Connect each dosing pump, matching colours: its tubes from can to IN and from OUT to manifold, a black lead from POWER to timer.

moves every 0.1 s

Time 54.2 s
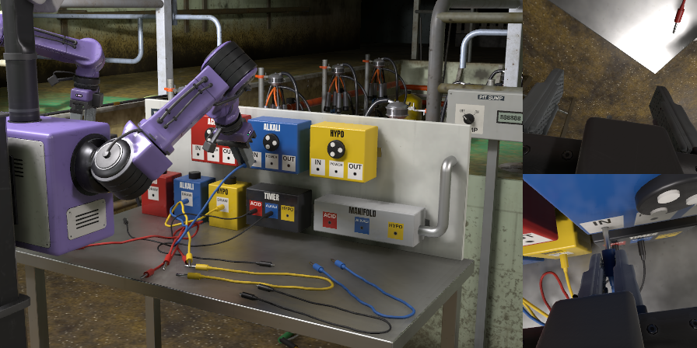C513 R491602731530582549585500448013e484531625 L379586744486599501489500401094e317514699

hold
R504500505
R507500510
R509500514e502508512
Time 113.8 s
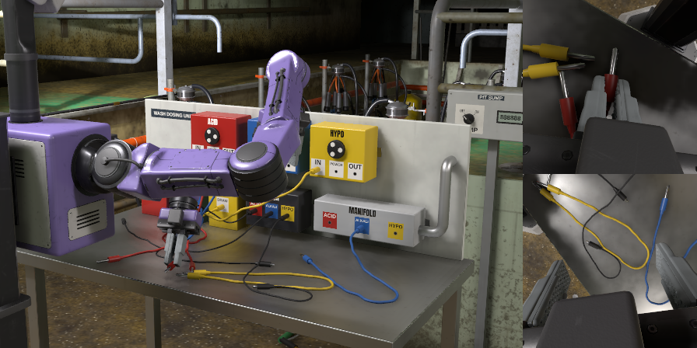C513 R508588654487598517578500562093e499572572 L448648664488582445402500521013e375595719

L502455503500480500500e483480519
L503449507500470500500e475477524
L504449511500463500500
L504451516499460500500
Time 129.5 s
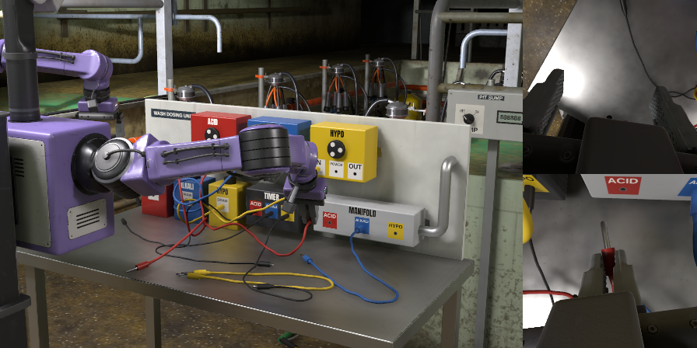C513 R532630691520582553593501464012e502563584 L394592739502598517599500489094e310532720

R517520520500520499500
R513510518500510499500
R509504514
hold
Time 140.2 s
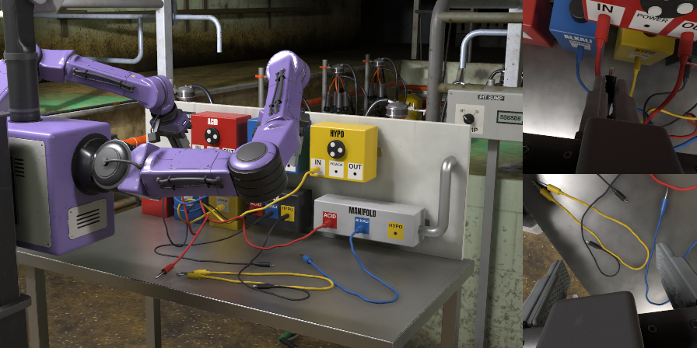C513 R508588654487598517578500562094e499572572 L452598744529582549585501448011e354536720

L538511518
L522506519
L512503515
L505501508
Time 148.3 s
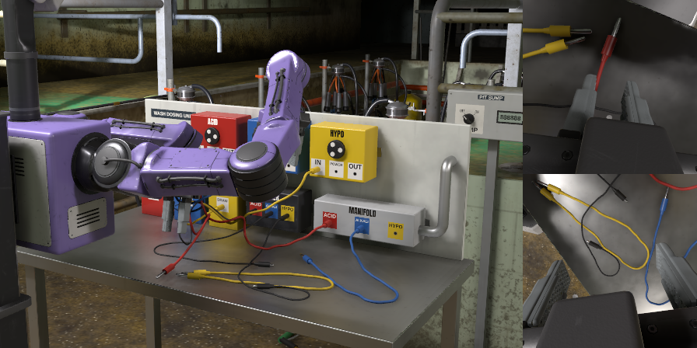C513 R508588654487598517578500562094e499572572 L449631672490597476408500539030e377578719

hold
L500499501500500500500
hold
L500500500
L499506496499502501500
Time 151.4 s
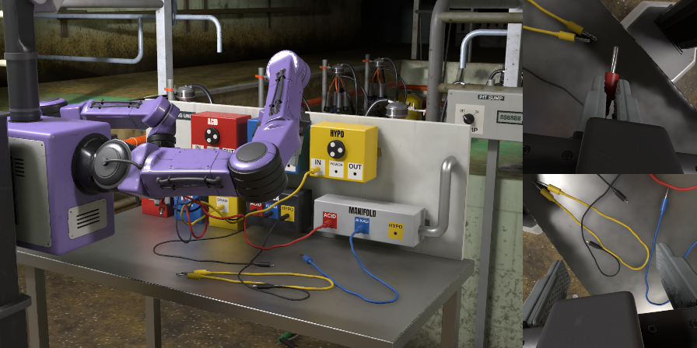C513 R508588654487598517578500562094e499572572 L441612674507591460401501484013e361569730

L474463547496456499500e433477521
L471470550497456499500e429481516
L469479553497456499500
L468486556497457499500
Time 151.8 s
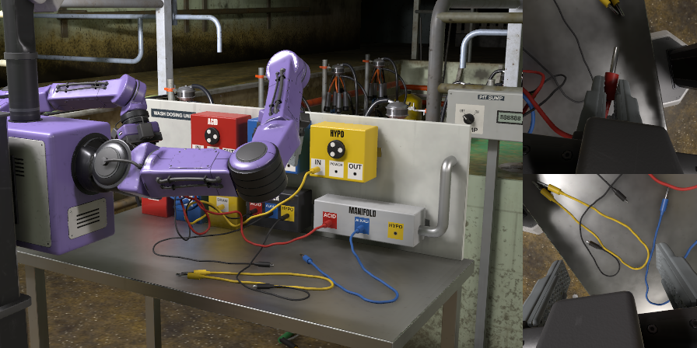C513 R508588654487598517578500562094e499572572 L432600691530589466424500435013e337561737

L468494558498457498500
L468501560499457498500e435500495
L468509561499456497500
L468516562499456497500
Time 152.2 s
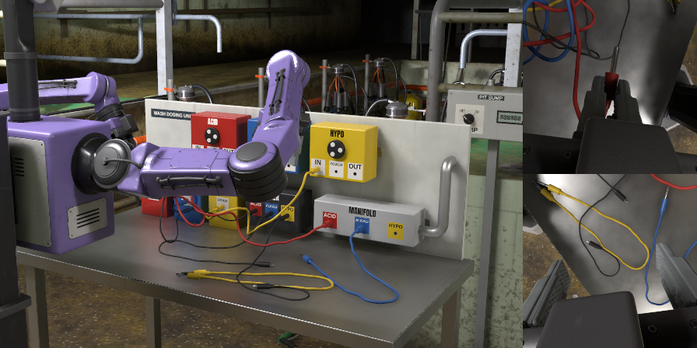C513 R508588654487598517578500562094e499572572 L420600712546587484468500405013e313561736

L469524562500456497500
L471531562500456498500e463512489
L476537562501456498500e476515493
L480543563501456498500
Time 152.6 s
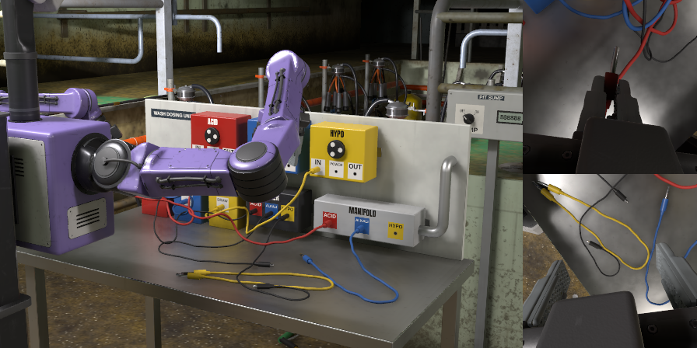C513 R508588654487598517578500562094e499572572 L410610734551585511522499402013e298565732

L487547564502457498500
L494548565502458498500
L502548562503460498500e529511513
L509545558503464499500e538511515
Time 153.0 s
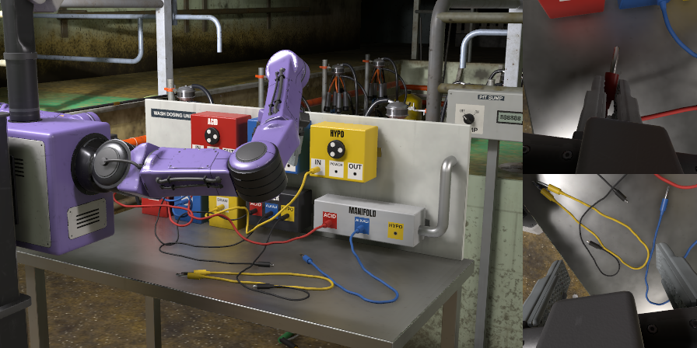C513 R508588654487598517578500562094e499572572 L407626757541584536567499426013e302568734

L514536550503472499500e541511514
L516524541502481499500e537509511
L513512528
L509505517501497500500
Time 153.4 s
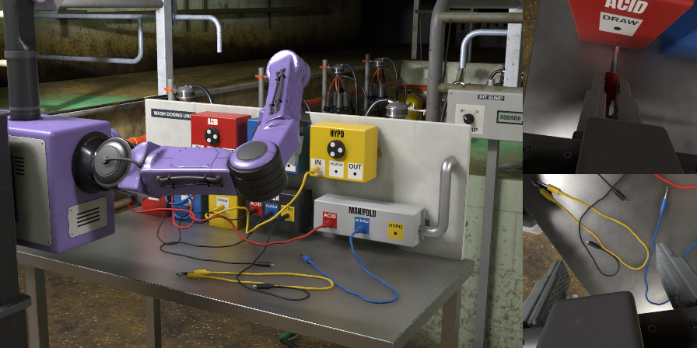C513 R508588654487598517578500562094e499571572 L412637773530582548585499448013e314572738

L505501508
hold
hold
hold
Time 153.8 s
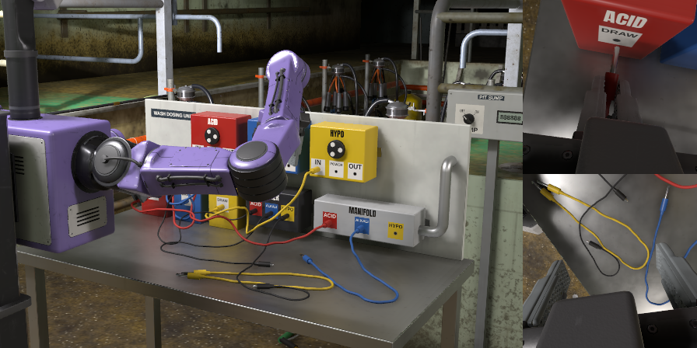C513 R508588654487598517578500562094e499571572 L413637775530582549585500448013e316572738

hold
L501499503
L502499505
L504499509
L505500510
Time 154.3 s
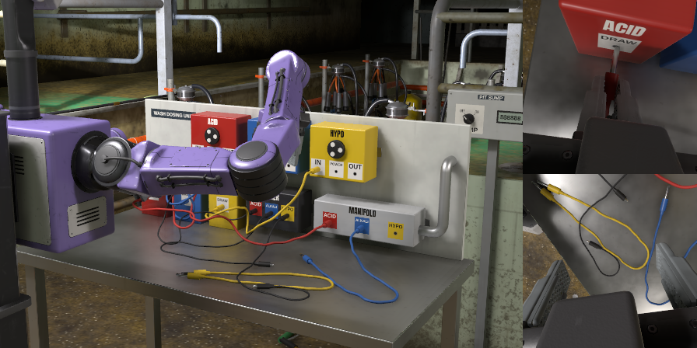C513 R508588654487598517578500562094e499571572 L414637777530582549585500448013e316572738

L504500508
hold
hold
hold
L503500505
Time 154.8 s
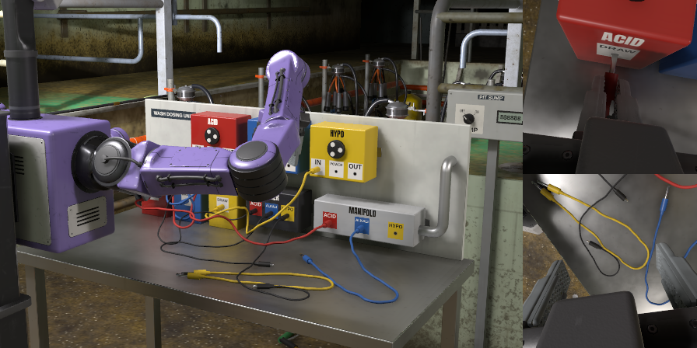C513 R508588654487598517578500562094e499571572 L415637778530582549585500448013e318572738

L506500510
L509500515
L511499518
L511500520
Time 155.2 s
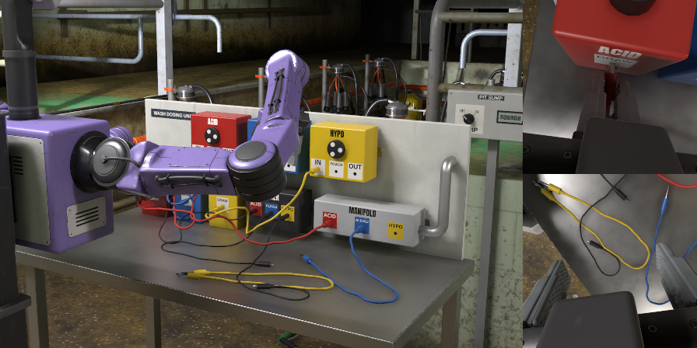C513 R507587654487598517578499562094e499571572 L417637780529583547585500447013e321572738

L512500522
L511500521
hold
hold
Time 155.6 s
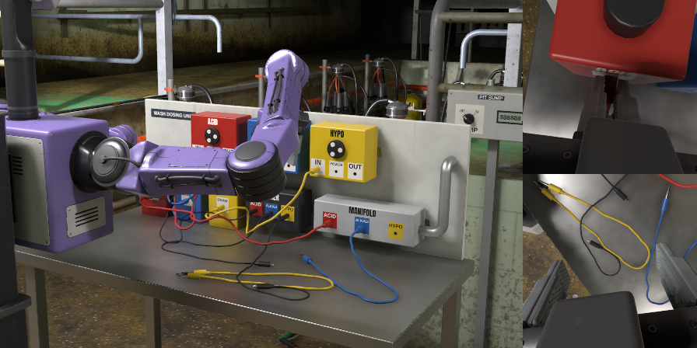C513 R507587653487598517578499563094e499571572 L418636783529584547585500448013e324572739

L505501511
hold
hold
L505501510
L502501505e497505500
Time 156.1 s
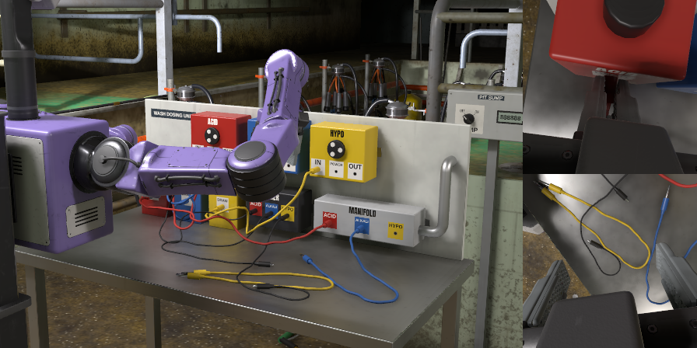C513 R507587653487598517578499562094e499571572 L418636783529584547585500448012e324572739

L499501499
L498501498
hold
L499501498
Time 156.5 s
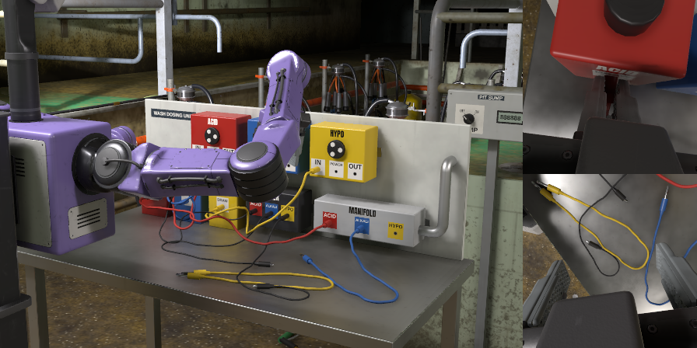C513 R508588654487598517578500562094e499572572 L418636783530582549585500448012e322572739

R499500500 L499501498
hold
L498501498
L499500500500500500500
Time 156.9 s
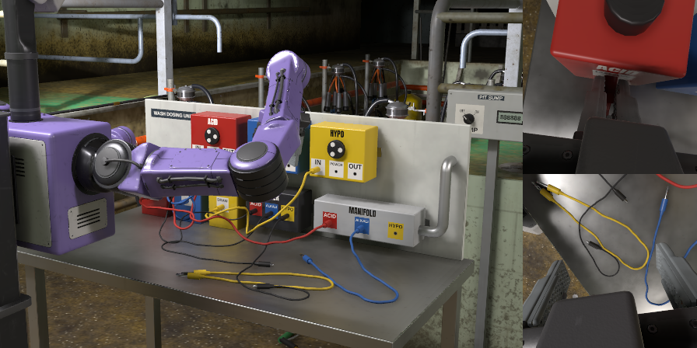C513 R508588654487598517578500562094e499572572 L418636783530582549585500448012e322573739

hold
hold
hold
L499500500500500500500
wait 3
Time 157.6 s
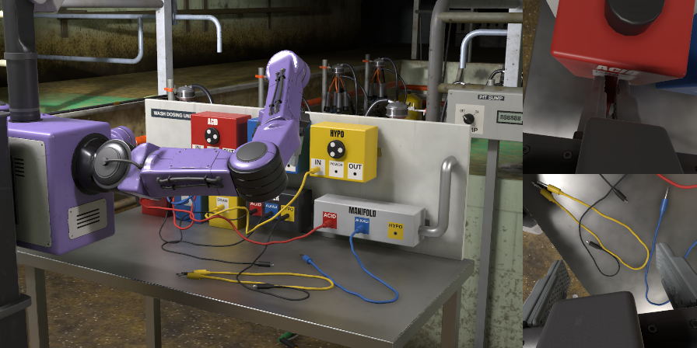C513 R508588654487598517578500562094e499572572 L418636783531582549585499448012e321573739

R499500501500501500460 L499500500500500500517
R499502502500505500460 L499500499
R498506504500511500460 L498501498
R497513507500521501460 L499501498500499501500
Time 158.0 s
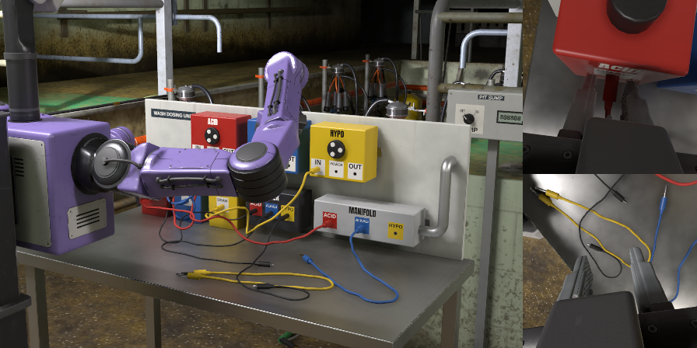C513 R507589655489598518583500556028e499572572 L418637783531582549585499448029e321573739

R496519510500531501464 L499500498
R495523512501538501500 L498495496
R495525514501541500500 L495489492
R494525514501541500500 L489478483499501500500
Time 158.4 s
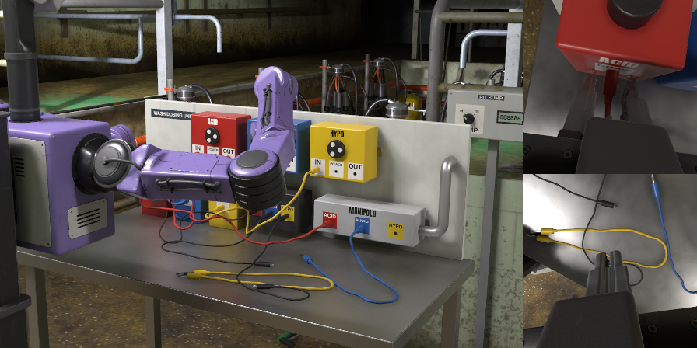C513 R506597660497598521599500513003e499575571 L417634781529582549586500448029e321571738

R494525514501542500500 L484470474498503501500
R494525513501542500500 L477462465495507503500e468483492
R494525512501542499500 L471458457492510506540e466484490
R495525512501542499500 L466456452489513509540e464484488
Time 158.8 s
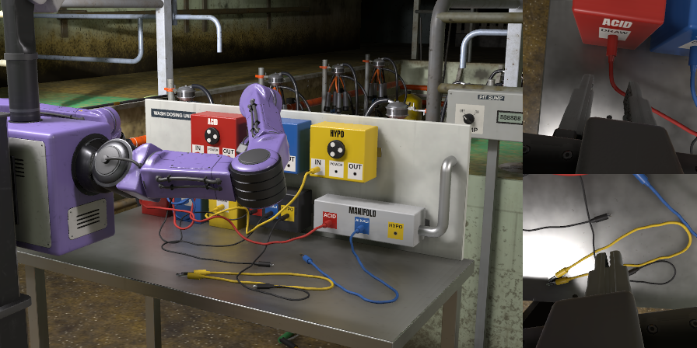C513 R504606664509597521593500462003e499575572 L408621769530586541581500441050e311566736

R495524513501542499500 L463455448487515510540e467482486
R495525512501542500500 L461455447487517512528e469482485
R494526512501542500500e506482519 L461455446487517512500e474483485
R494525511501542499500e506480523 L462456448488517513500e479484486
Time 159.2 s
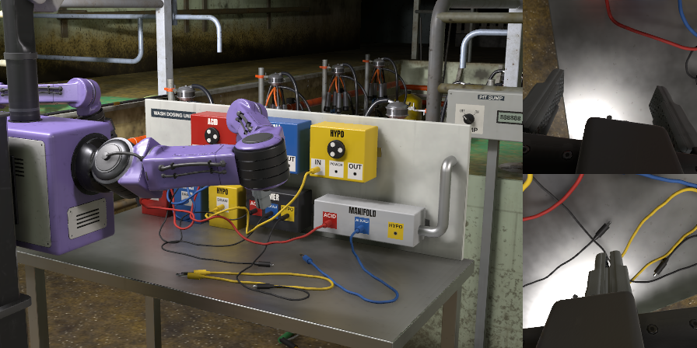C513 R502615669519597514562500421003e501568577 L395605750524594523568500426093e299560731

R494525511501542499500 L464459451489516513500e484483487
R494525511501542499500 L471467461491513511500e490486490
R494525511501542499500 L479476472493509508500
R493525511501541499500 L489487485
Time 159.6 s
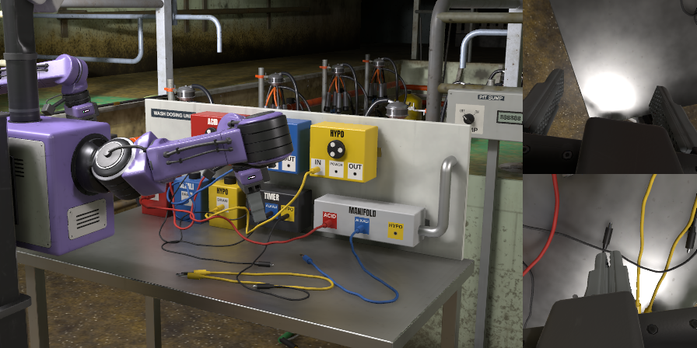C513 R500625673525597503515499401003e502560588 L385594737516598511556500417093e294555727

R494523510501538499500
R494518508501530499500
R496512505500521500500
R498506503500512500500
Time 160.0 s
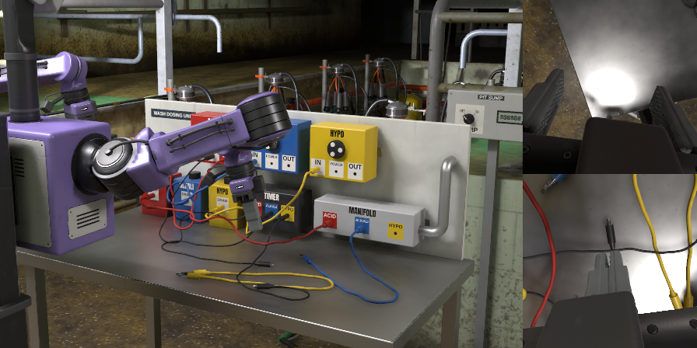C513 R498631675525597494479500402003e502552600 L384593736515598509556500417093e294555726

hold
hold
hold
R502508499499499496525
R504517498498499491500e501502512
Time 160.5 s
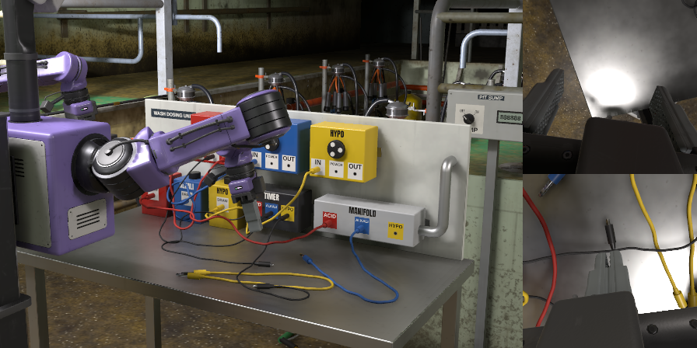C513 R498632676526596494477500403011e501551602 L384593736515598509556500417093e294555726

R508532497496499483500e500502527
R511541497496499479500e498503539
R510542498496498480500e496503543
R507536498497498485500e496506536
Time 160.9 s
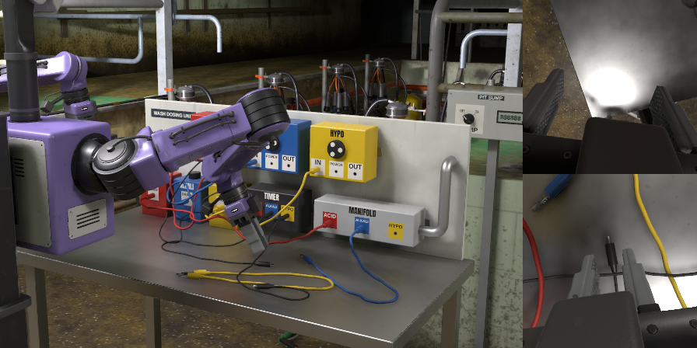C513 R501644675546588489478500402028e501552613 L385593736515598509556500417093e294554726

R504524499
R502514499
R501506500500500499500
R500503499500500500472
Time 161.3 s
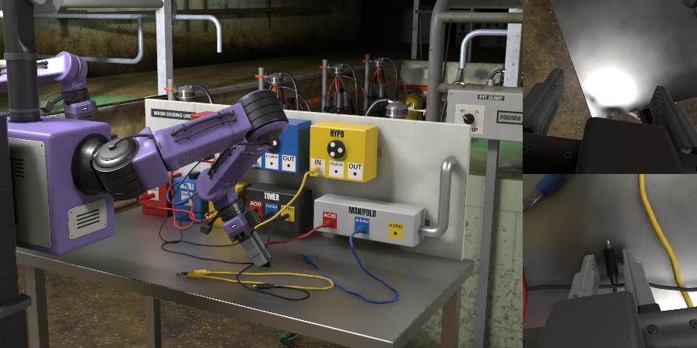C513 R502651674553584488479500402028e500554620 L385593736515598509556500417093e294555726

hold
hold
R500499500
hold
hold
